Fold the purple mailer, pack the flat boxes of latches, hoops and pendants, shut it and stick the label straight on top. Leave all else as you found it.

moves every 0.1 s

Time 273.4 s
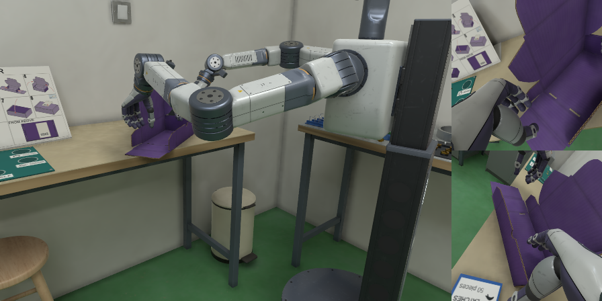C518 R471572579503600502415504447096t515488623i521605624m504607626r488607622l472604602e568512608 L437567521519597515582493444030t515476624i521431625m504431625r487430621l473428609e495540436

R498534498e495515496 L455513482507507504500
R500534501e498516498 L454519498504504502500
R500528501 L463518506
R500519501 L482510505
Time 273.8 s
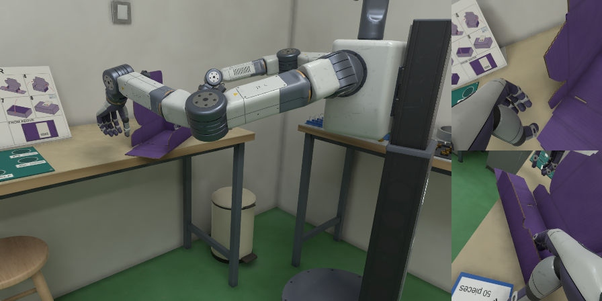C518 R470587579503600501415503448096t515488623i521605624m504607626r488607622l472604602e566519607 L417575518517596520578500437030t515476624i521431625m504431625r487430621l473428609e492542443

R501512500 L496503502
R502511500
R501513500
Rt502501501
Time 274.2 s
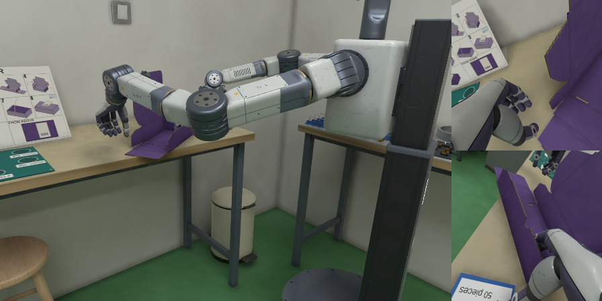C518 R470588578502600502415503448096t514486622i521605624m504606625r488607622l472604602e566521606 L417574518516597520578500438030t515476624i521431625m504431625r487430621l473428609e492543444

R501514501t502502501
Rt502503501m500501500
hold
Rt502504501
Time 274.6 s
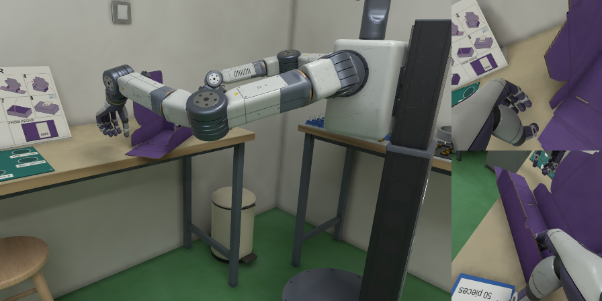C518 R470588578502600502415503448096t514486622i521605624m504606625r488607622l472604602e566521606 L417574518516597520578500438030t515476624i521431625m504431625r487430621l473428609e492543444

R502513501
L497502502
Rt503505502 L496503502
hold
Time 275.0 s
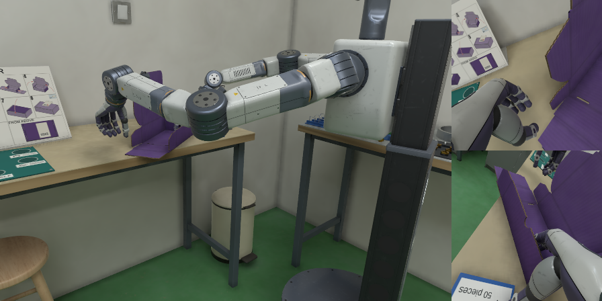C518 R470588578502600502415503448096t514486622i521605624m504606625r488607622l472604602e566521606 L417575518516597520578500438030t515476624i521431625m504431625r487430621l473428609e492543445

Rt503506502
hold
Rt503506502m499501501
Rt503507502
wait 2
Rt504506501 L499503504
Rt504505501 L503511520
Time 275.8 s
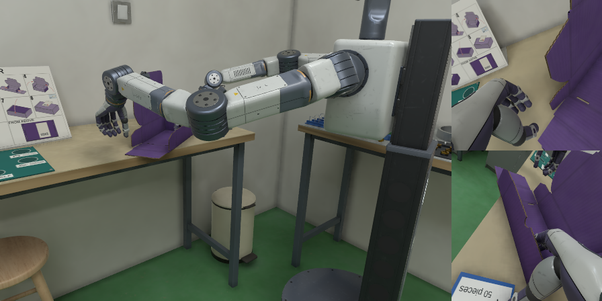C518 R470588579502600502415503448096t515487622i521605624m504607625r488607622l472604602e566521606 L417575518516597520578500438030t515476624i521431625m504431625r487430621l473428609e492543445

L508520536
L514521531
L519516515500499500500
Rm499499501 L523510499502499504500e509504471
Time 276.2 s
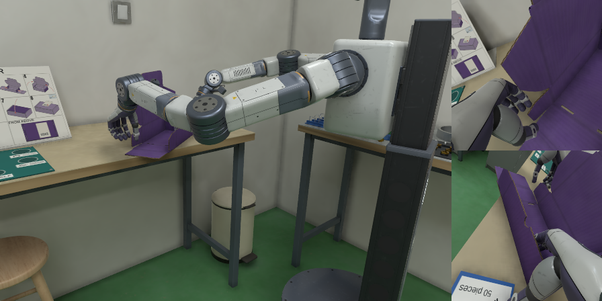C518 R470588579503600502415503448096t515487622i521605624m504607625r488607622l472604602e566521606 L423582530516597520578500438030t515476624i521431625m504431625r487430621l473428609e492547448

L527505493503500508500
L530504498504500510500
L530505507505499512500
L526504516505498513500
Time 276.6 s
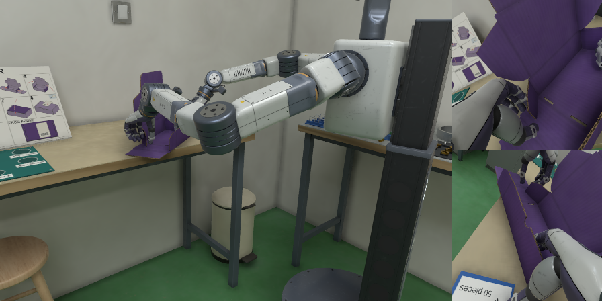C518 R470588579502600502415503448096t515487622i521605624m504607625r488607622l472604602e566521606 L436583530500597526578516439031t515476624i521429626m504431625r487430621l473428609e498548433

Rm499499501 L521505523503497513500i501503500
L514505527501495513500
L508504527499491513500
Rm499498501 L501503526498487512500
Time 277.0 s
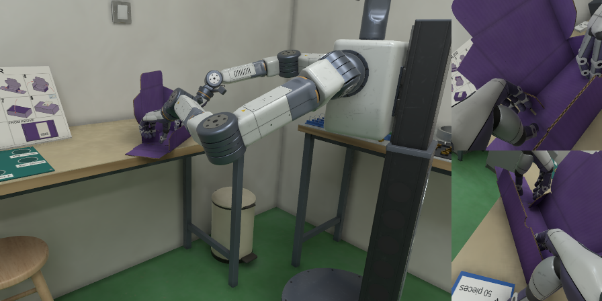C518 R470588579502600502415503448096t515488622i521605624m504607625r488607622l472604602e566521606 L442584540478594526578533446029t515476624i521432625m504431625r487430621l473428609e500555436

L496503524498485509500
L491503523498483507500i500499500
L490502519498485505500
L496499505499497501500i500499500
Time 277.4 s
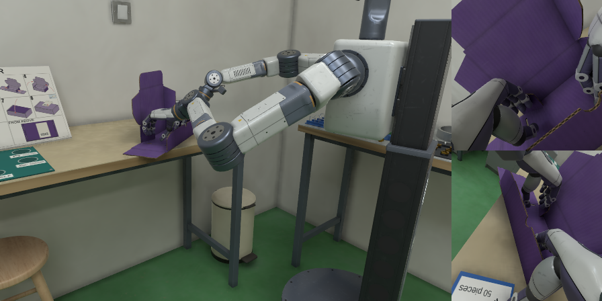C518 R470588579502600502415503448096t516487622i521605624m503608625r488607622l472604602e566521606 L440584549462591518583542464029t515476624i521432625m504432625r487430621l473428609e500564452

Rm501497501 L502495488500509497500
L504488478501515493500m500498500
Rm501496501 L505481476502515491500m500499500
L511477474502510490500
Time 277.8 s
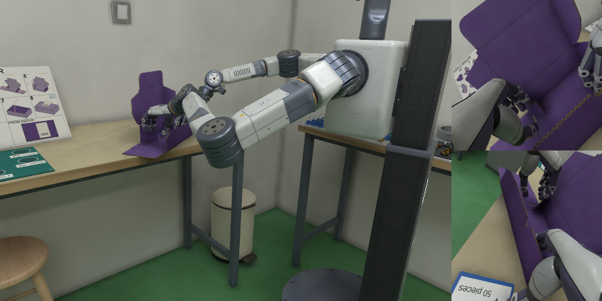C518 R470588579502600502415503448096t516487622i521605624m503608625r488607622l472604602e566521606 L443579542473593525579536450030t515476624i521431625m504430625r487430621l473428609e500557439

Rt502504501m501496501 L518476470502504490500e503470463
L525484468502498491500
Rm501495501 L527496470501494492500
Rm502495501 L516518482500494494500
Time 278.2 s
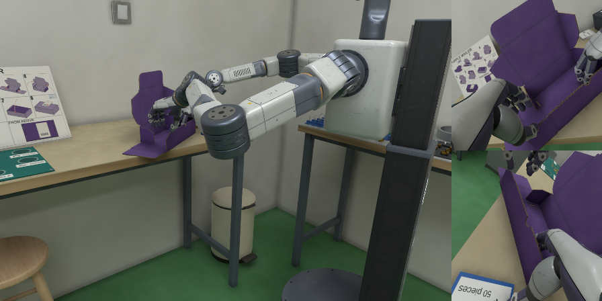C518 R470588579502600502415503448096t515487622i521605624m503608625r488607622l472604602e566521606 L454571529484595528583528452030t515476624i521431625m504430625r487430621l473428609e503547424

L499533495499497497500
L483528505497499498500
L473512511495499498500
L474503518494499498500
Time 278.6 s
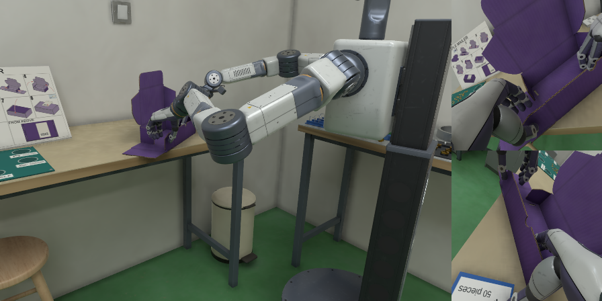C518 R470588579502600502415503448096t516487622i521605624m504607625r488607622l472604602e566521606 L450580529487596524586523454030t515476624i521431625m504430625r487430621l473428609e502551428

L479502524494499498500
L486502530493499498500
Rt501505501m502495502 L494503532493499498500t500498500
L503503533493499499500i500497500
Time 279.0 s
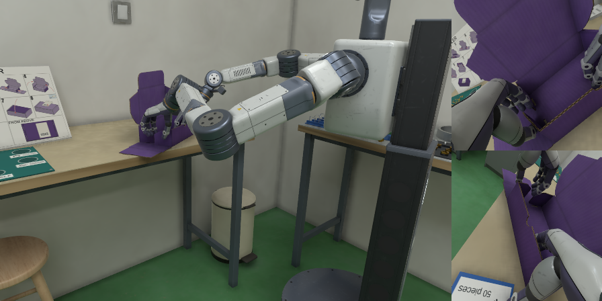C518 R470588579502600502414503448096t516487622i521605624m503606625r488607622l472604602e566521606 L444580540490598514587516453028t513476624i521436624m504430625r487430621l473428609e497554444

L511504530493499499500t503499500i500494501e492501534
Rt501504500 L519504525494499498500t508498501i499494501
Rm503500500 L522504519495499498500t511498501i499494501
Rt500504500m503504500 L509501509t511497501
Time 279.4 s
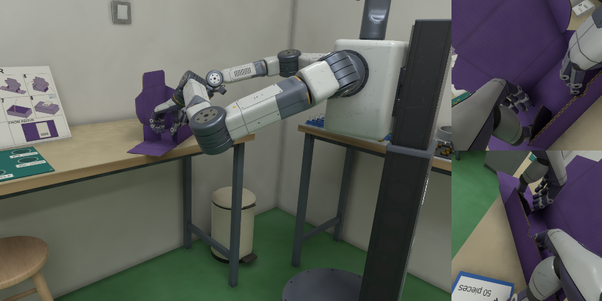C518 R470587579502600502414503449096t516488622i521605624m505598626r488607622l472604602e566521607 L451581549492599506587510452030t512475624i521429625m504430625r487430621l473428609e494555455

Rt501505501m501507500 L492498498501499500500t508500500i500501500m500501500
Rt500505501m501509500 L482494490503500501500
Rm500510500 L481489487504500501500
Rm500511500 L484479485504500501500t499501500
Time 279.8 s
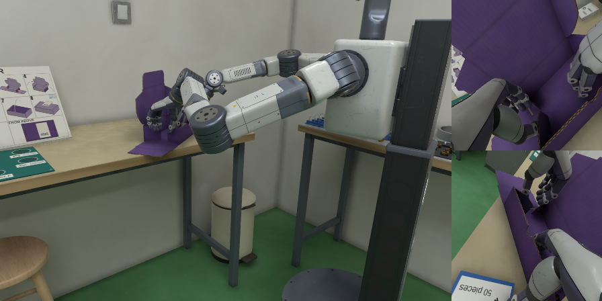C518 R470587579502600502414503448096t515488622i521605624m505602626r488607622l472604602e566521606 L446577546490599509587513453028t520474624i521431625m504431625r487430621l473428609e494553452

Rm500509499 L488473483504500500500t496507500i500494500m500494500r500495500l500494500
Rm500507499 L494476479503500500500t496519500i500483500m500484500r500486501l500483500
Rm499506499 L500485477t497520500i500482500m500483500r500486501l500482499
Rm499503500 L502488476m500487500r500487500
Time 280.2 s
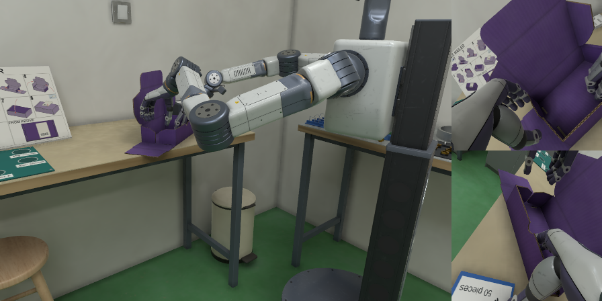C518 R470588579503600502415504448096t515488622i521605624m505609625r488607622l472604602e566521606 L444567539490599513587515453052t516487625i521419626m504420625r487420622l472415610e494549444

L503489477
Rm499501500 L501494486r500496499l500500501
Rm499500500
Rm499499501 Ll499500500
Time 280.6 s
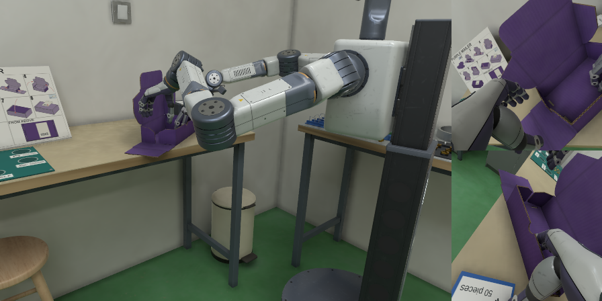C518 R470588579503600502415504448096t514488622i521605624m504610625r488607622l472604602e566521606 L446563531490599513587515453070t515496624i521411625m504411625r487411621l473409609e496546438

Ll500499500
Rm499498501
Rt502505502m499497501
hold
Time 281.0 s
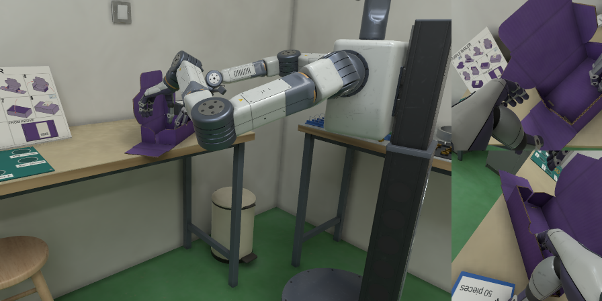C518 R470588579503600502415504448096t515487622i521605624m504610625r488607622l472604602e566521606 L446563531490599513587515453070t515496624i521411625m504411625r487410621l472409609e496546438

Rm499497501 L497503500
Rm499497501
Rt503506501 L498502501
Rm500496501
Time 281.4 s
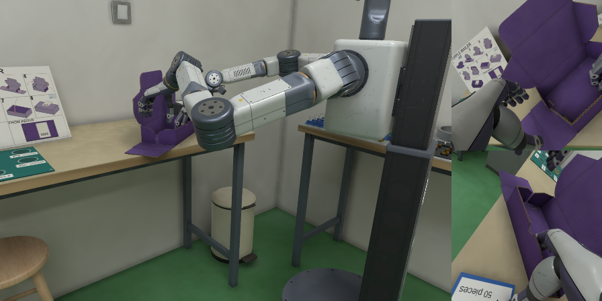C518 R470588578503600502415503448096t514487622i521605624m504609625r488607622l472604602e566521606 L446563531490599513587515453070t515496624i521411625m504411625r487410621l472409608e496546438

hold
Rt503505501
Rm499494502
Rt503505501
Rm499493502
hold
Rt504505501
Rm499492501
hold
Rm500492501
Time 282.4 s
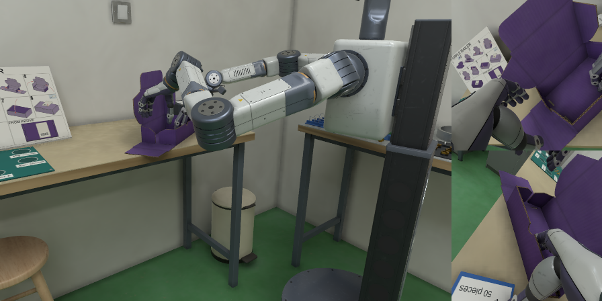C518 R470588579503600502415503448096t515487622i521605624m504607625r488607622l472604602e566521606 L446563531490599513587515453070t515496624i521411625m504411625r487410621l472409608e496546438

hold
Rm500492502
hold
hold
hold
hold
hold
Rm500491502
hold
hold
hold
hold
hold
Rm500491502
hold
hold
hold
Rm500490502
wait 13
Rm500489501
Lt500501500i500498500m500498500r500499500l500499500
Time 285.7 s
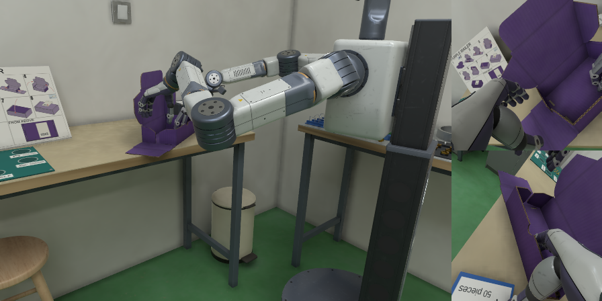C518 R470588579502600502415503448096t515486622i521605624m504604625r488607622l472604602e566521606 L446563531490599513587515453070t515496624i521411625m504411625r487410621l472409608e496546438

R501509500500500498500 L503509490501503503500t500511500i500487500m500488500r500490500l500490496
R499502501501500496500m500493502 L510520472504507507500t500511500i500488500m500488500l500491496
R497497503503501495500m500494502 L515526460506510510500r500491500e532478432
R497494506504501494500t500501501m499495502 L518525457507511511500
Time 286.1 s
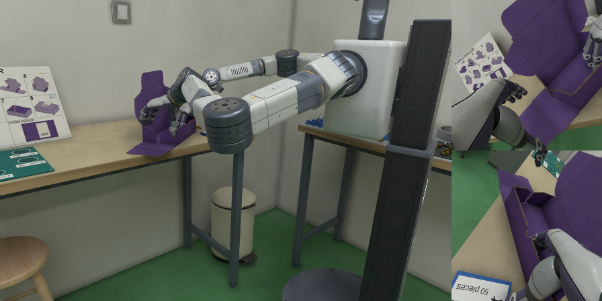C518 R469586579507600505415509448096t519491623i521605624m504599627r488607622l472604602e564520604 L450571519480596520579528446093t515507624i521399625m504399625r487399622l472400604e504543420

R498496507503501494500t497497501m499499501 L518523461506510510500
R498501504502500496500m500505499 L516520468505509508500
R499506502t498498500m500507499 L513518473504508507500
R499507501501500499500m500508499 L511518476504507506500
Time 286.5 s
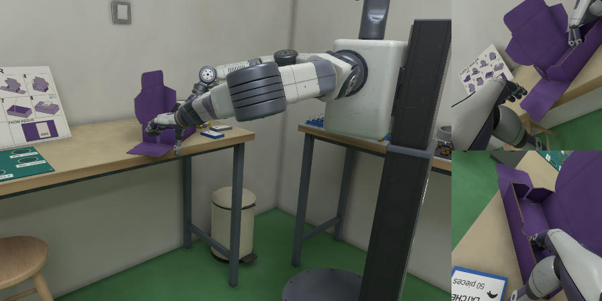C518 R469586581511599507415513448096t516488623i521605624m505599626r488607622l472604602e562520599 L456579506472591529568540439094t515508624i521399625m504399625r487398622l472399604e516523403

R500509501m499509499e499510498 L509518480503506505500e506482495
R499511501m499510499 L507518483503505504500e508485495
R499514501m499512498 L505518483503505504500
R500514501m498514499 L505527486502504503500
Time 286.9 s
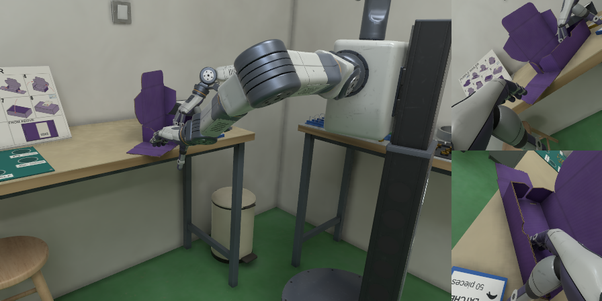C518 R469587581510599507415512449096t516488623i521605624m505599625r488607622l472604602e562523600 L461587497467588536559548435094t515508624i521399625m504399625r487398622l472399604e519515401

Rm498516499 L500533494502502502500
R500513500501500496500m497516499 L497542500501502501500
R499513500m497517499 L495544502500501500500
Rm497519499 L496535503
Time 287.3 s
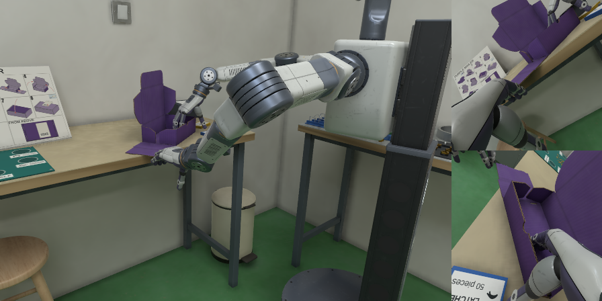C518 R469587581509599507415511449096t516488623i521605624m505601625r488607622l472604602e562523600 L461604497467587538557550435094t515508624i521399625m504399625r487398622l472399604e517524403

Rm497519498 L497518502
Rm497518498
Rm497518498
hold
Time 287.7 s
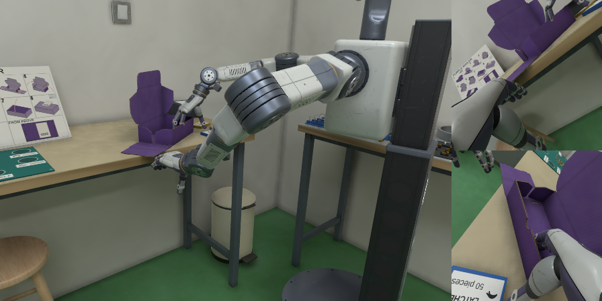C518 R469587581509599506415511449096t516488623i521605624m503611624r488607622l472604602e562523600 L461606497467587537557550435094t515508624i521399625m504399625r487398622l472399604e516527403

hold
Rm499508499
Rm500503500 L497501500
Rm500502501
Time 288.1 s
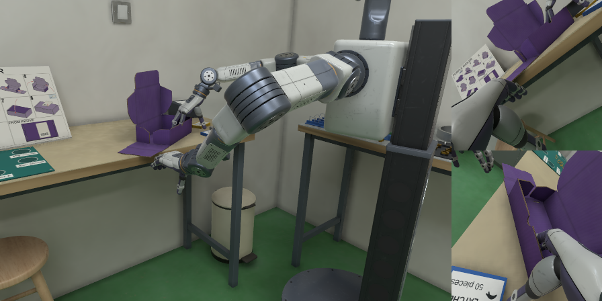C518 R468587581508599506415510449096t516488623i521605624m503615624r488607622l472604602e563523601 L461605497467587537557550435094t515508624i521399625m504399625r487398622l472399604e516527403

Rm500500501
Rm500498501
Rm500497502
Rm500495502
Rm501494502
Rm501493503
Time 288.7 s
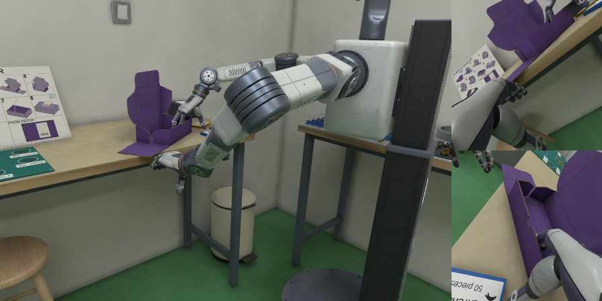C518 R468587581508599506415510449096t516488623i521605624m503614624r488607622l472604602e562523600 L461606497467587537557550435094t515508624i521399625m504399625r487398622l472399604e516527403

Rm501492503
R503512500m501491503
Rm501490503
Rm501488504
Rm502487504
Rm502486504
Rm502485504 Le503502499
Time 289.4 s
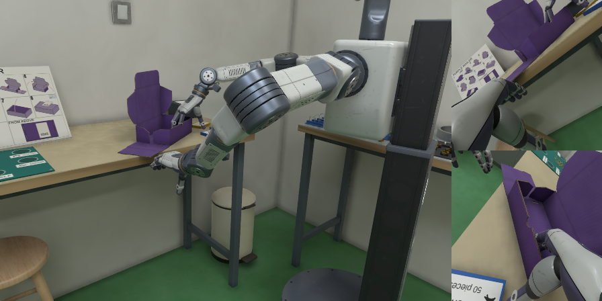C518 R467587581508599506415510449096t516488623i521605624m503612624r488607622l472604602e562523600 L460606497467587538557550435094t515508624i521399625m504399625r487398622l472399604e516527403

Rm502484504 Le505507497
Rm502483503 L493502503e508517496
Rm502483503 L481501507500501500500
Rm502482503 L473502509500502500500
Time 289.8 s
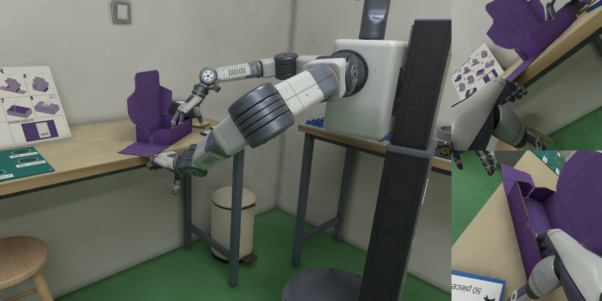C518 R467587581508599506415510449096t516488623i521605624m503611624r488607622l472604602e562523600 L456606499468587538556550434094t515508624i521399625m504399625r487398622l472399604e518533402

Rm502481503 L471500513500502500500
Rm502481503 L477493509501503500500
Rm502481503 L486479502502504502500
Rm502484503 L492473497502508502500
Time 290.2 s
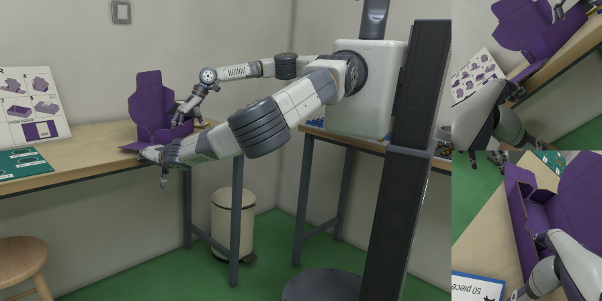C518 R467587581508599506415510449096t516488623i521605624m504604625r488607622l472604602e562523600 L448602501468586541553551432094t515508624i521399625m504399626r487398622l472399604e518539404

L490471497501514501500e513519496
Rm501487503 L487474497500517500500e506522503
Rm501488503 L486477501501519500500
L486482504500519499500
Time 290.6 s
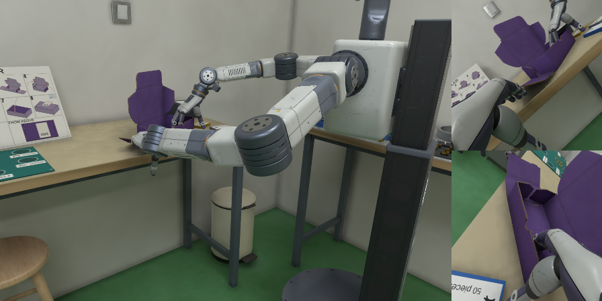C518 R467587581508599506415510449096t516488623i521605624m504603625r488607622l472604602e562523600 L444590500478585548535553422093t515507624i521400626m504399625r487398622l472399604e521548405

Rm501489503 L486483507500519499500
Rm501490503 L486483509500519500500
L486484512500519500500i501498499
Rm501491503 L485484515500519499500
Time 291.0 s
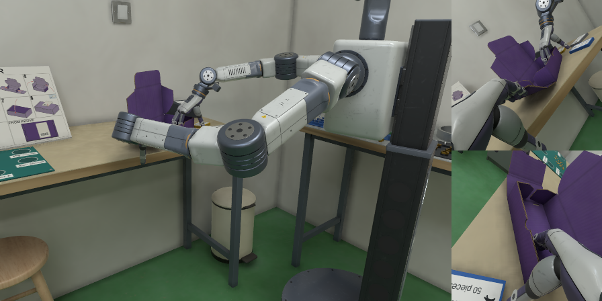C518 R467586581508599506415510449096t516488623i521605624m504604626r488607622l472604602e562523600 L438581504494585553508553416093t515508624i521400626m504399625r487398622l472399604e512554417

L485484518500519499500i500497499
Rm501492502 L487484522499518499500
Rm501493502 L488483526499518500500
L492483529498516500500t500497501i500502500m500501500r500502500l500501500
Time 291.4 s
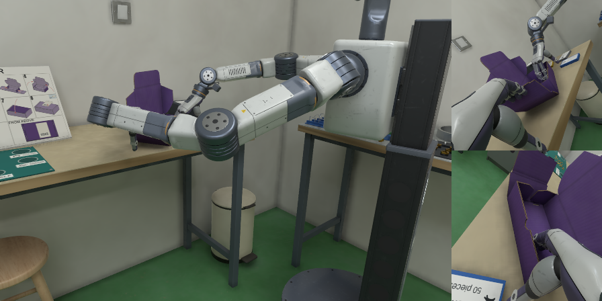C518 R467586581508599506415510449096t516488623i521605624m504604626r488607622l472604602e562523600 L433573513509585552485553417093t515507624i521399625m504399625r487398622l472399604e498553438

Rm501494502 L496485532496512500500t500492502i500505501m500502500
L500488533495507501500t500485502i500508501m500503500r500503500l500502501
Rm501495502 L504491534495503501500t500477502i499512502m500505500
L506495532495501501500t500479500i500511501m500505500r500504500l500503502
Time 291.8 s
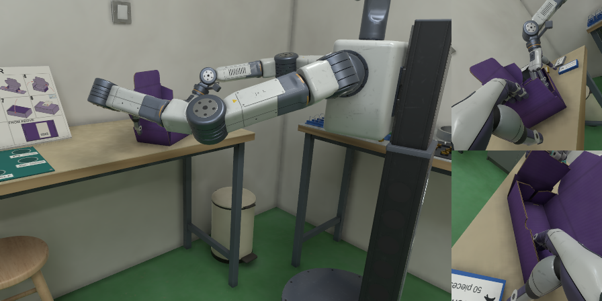C518 R468586581508599506415510449096t516488623i521605624m504604626r488607622l472604602e562523600 L435567527513588546476547415065t515487627i521410627m504404625r487401622l472402605e492548452

Rm500496502 L506498529495500501500t501477497i500513500m500507500
L506500526494500502500t501488498i500508500r500505500l500504502
L505504523494500502500t499514498i500499498m500508500r500511500l500510503
Rm501496501 L503505519496500501500t499524500i500490499m500502500r500504500l500504501
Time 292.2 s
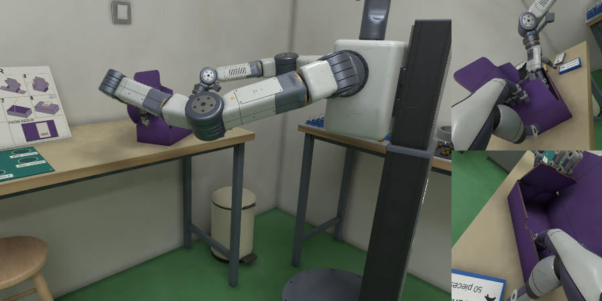C518 R468586581508599506415510449096t516488623i521605624m504605626r488607622l472604602e562523600 L438567537511592538475540412051t515482625i521417626m504414625r487411622l472410609e490546457

Rm501497501 L502507517497499501500t499520499i500491499m500499500
L501508514t500507499i500495499m500499500r501500500l500499500
L500508512499500500500i500495499m499500500r500502500
Rm500498502 L498509510t500498500i500499500m500501500r500504500l500503501
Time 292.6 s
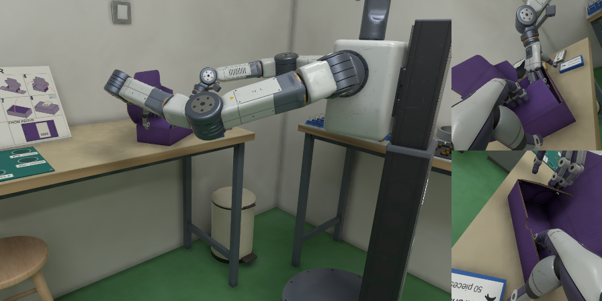C518 R468587581509599506415511449096t516488623i521605624m504605625r488607622l472604602e562523600 L438570542510593536475538411066t515494624i521414625m504413625r488411622l472409609e490547460

L497509509t500498500m500502500
L498509508t500496500i500503500m500501500r500504500l500504501
L498509508t500489500i500506500m500502500
L498509507t501480498i500511499m500505499r500504500l500504500
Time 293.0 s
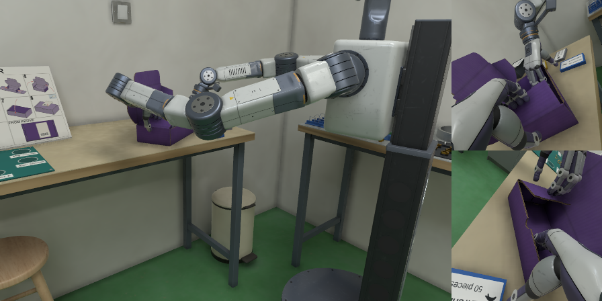C518 R468587581509599506415511449096t516488623i521605624m504606625r488607622l472604602e562523600 L438572545510593536475538411054t515486624i521418625m504415625r488416622l472414610e490548463

Rm501498503 L498509506t502471495i499517498m500509499
L498510505t501482496i499513498m500509499r500504500l500504500
L497511504499500500500t499513502i500496501m500501501
Rm500498502 L498513504498500500500t498518503i501493502m500500501r500504500l500503500
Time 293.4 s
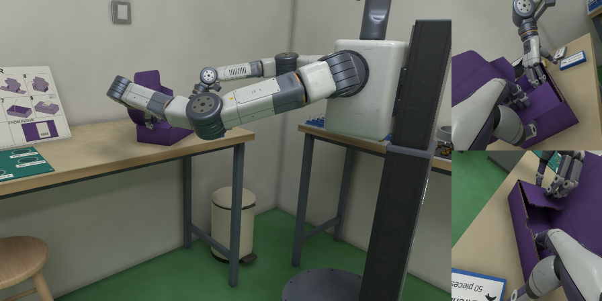C518 R468586581508599506415510449096t516488623i521605624m504606626r488607622l472604602e562523600 L438575546510593536475537411037t515476623i521426625m504422625r488420622l472418610e490548464

Rm501499501 L498517505496500500500t499517503i501492502
L498517502495500501500t500504500i500498500l500502500
L497515499495500502500t500498500i500501500
L497513497494500501500t500495499i500503499r500506500l500506500
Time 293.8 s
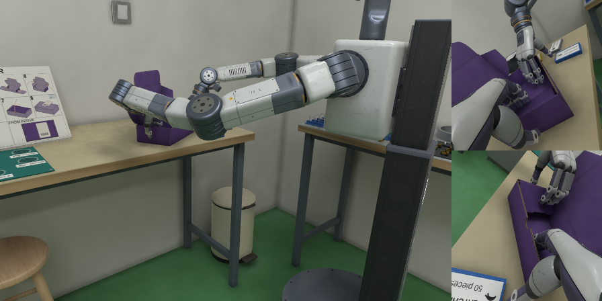C518 R468586581508599506415510449096t516488623i521605624m504606625r488607622l472604602e562523600 L438580546508595531474532409048t515485625i521422626m504422625r488422622l472421609e490549466

L497512497493500501500t501491499i500505499m500502500
L497510498493500502500
L497508498494500502500i500504500m500502500r500501500l500502500
L497507498493500501500t500496500i500504500m500503500r500501500l500502500
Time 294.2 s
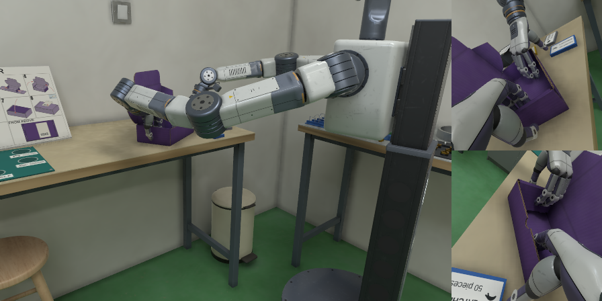C518 R468586581508599506415510449096t516488623i521605624m504606625r488607622l472604602e562523600 L438583545505598521473522406036t516476624i521426625m504424625r488426622l472427609e490548466

Rm500499502 L498505499491500501500i500504500l500502500
L498503501492500501500t500496500i500505500m500503500l500502500
Rm500500501 L498502501t500495499i500505500m500504500l500503500
Lt500494498i500506499m500504499r500501500l500503500
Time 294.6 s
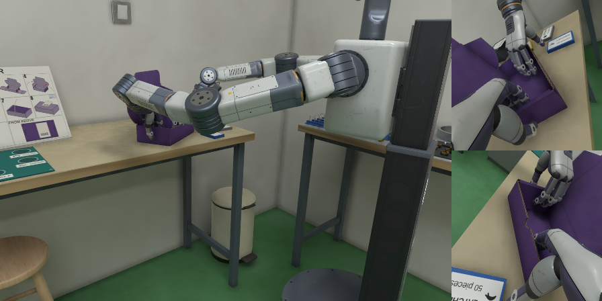C518 R468586581508599506415510449096t516488623i521605624m504606625r488607622l472604602e562523600 L438583545504599513473514405028t516471623i521429625m504428625r488427622l472430609e489545468

Rm499499501 L497503499500500500500t500493499i500507499m500505500r500502500l500503500
Lt500494499i500507499m500504499
Rm499500502 Lt500495499i500507499m500504499r500502500l500502500
Lt500494498i500508498m500505499r500502500l500503500
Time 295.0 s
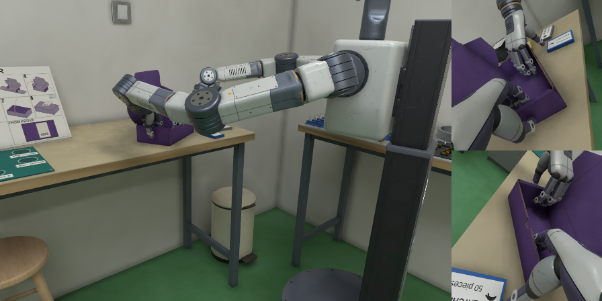C518 R468587581509599506415510449096t516488623i521605624m504606625r488607622l472604602e562523600 L438583545504599513473514405018t516465622i521432625m504431625r488430622l472433609e489546468

Lt500493498i500508498
Lt501493498i499509498m500505499r500502499
Lt501491498i499510498m500505499r500502499l501502500
Lt501490497m500506499
Lt501488496i500511497r500501500
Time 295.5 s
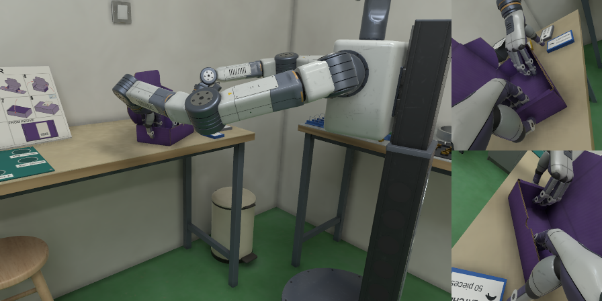C518 R468586581509599506415510449096t516488623i521605624m504606625r488607622l472604602e562523600 L438583545504599513473514405016t516464622i521434625m504433625r488432621l472435610e489546468

Rm500500502 Lt501486495i500512497m500506498l500502499
Lt502485495m500507498r500501500
Lt502484494i499513497r500502500
Lt502482493i499514496m501508498l500501500
Lt502481493
Lt502480492i500515495m501508497r500502500
Rm500501501 L498501499502500499500t502479491i500516495m500509497
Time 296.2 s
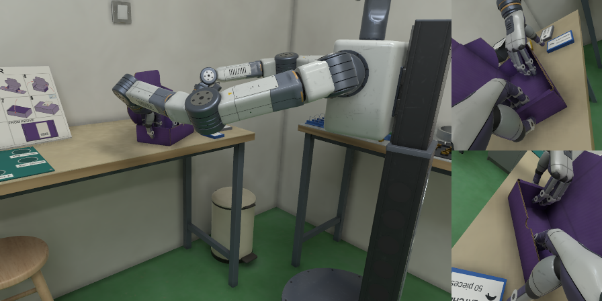C518 R468586581508599506415510449096t516488623i521605624m504606625r488607622l472604602e562523600 L438583545504599514473514405015t516464623i521435625m504433625r488433621l472435609e489545468

L497500498504501498500t503478491i499517495m500510497r500503499
L497499498505501498500t503476490
L498498498505501499500t503475489i499518494m500510496
L497497498505501499500t503474488i500520493m500511496l500502500
